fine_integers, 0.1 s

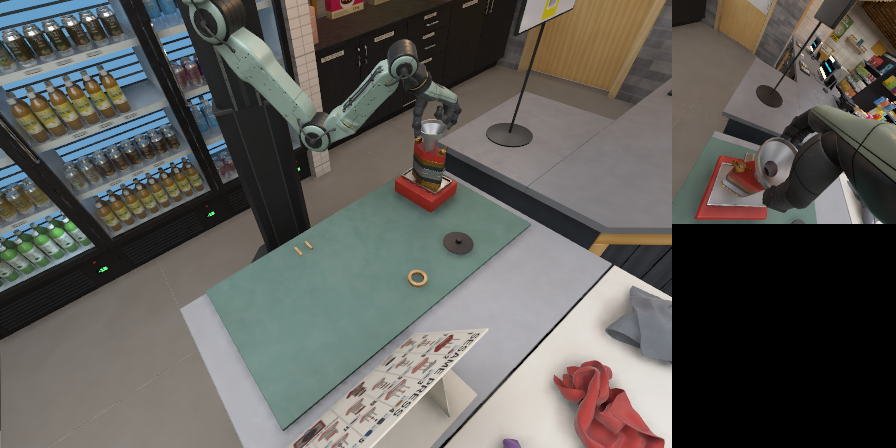R 335 535 1126, -1 0 -100, -7 100 0, 79, tips 19 7 149, 31 105 150, 8 105 150, -13 52 67. Base. Camera 1157 55 1685, -68 12 -72, 27 96 -10
33473,53484,112561,1140,-31343,-22,7909,1912,682,14861,3056,10490,15024,775,10513,14971,-1333,5223,6702,0,0,0

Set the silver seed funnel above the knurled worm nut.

33478,53507,112344,1132,-31350,-44,6411,2029,2593,14765,2965,9467,15020,784,9489,14864,-1332,5231,6705,2,0,-1
